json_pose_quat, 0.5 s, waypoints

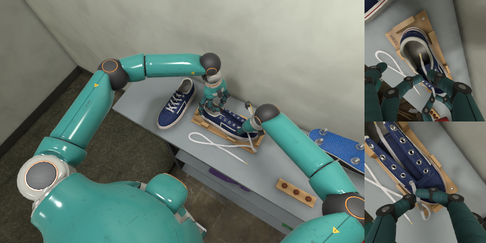R 529 -95 866, 16 17 -97, 80 -60 3, 15, tips 0 -17 146, 12 -8 133, -12 38 146. L 546 47 909, 0 -18 -98, 86 -49 10, 40, tips 0 12 145, 12 -77 143, -12 -12 146. Base. Camera 144 -131 1693, 31 31 -90, 54 -84 -10
{"right": {"position": [0.529, -0.095, 0.866], "rotation": [0.039, -0.888, -0.445, -0.113], "gripper": 0.015, "thumb": [0.000, -0.017, 0.146], "index": [0.012, -0.008, 0.133], "middle": [-0.012, 0.038, 0.146]}, "left": {"position": [0.546, 0.047, 0.909], "rotation": [0.081, 0.863, 0.497, -0.044], "gripper": 0.040, "thumb": [0.000, 0.012, 0.145], "index": [0.012, -0.077, 0.143], "middle": [-0.012, -0.012, 0.146]}, "base": [0.000, 0.000, 0.000]}

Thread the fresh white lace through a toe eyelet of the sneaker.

{"right": {"gripper": 0.013, "thumb": [0.000, -0.015, 0.145], "index": [0.012, -0.007, 0.133], "middle": [-0.012, 0.038, 0.147]}, "left": {"position": [0.544, 0.049, 0.902], "rotation": [0.078, 0.865, 0.494, -0.047], "gripper": 0.039, "index": [0.012, -0.075, 0.144]}}
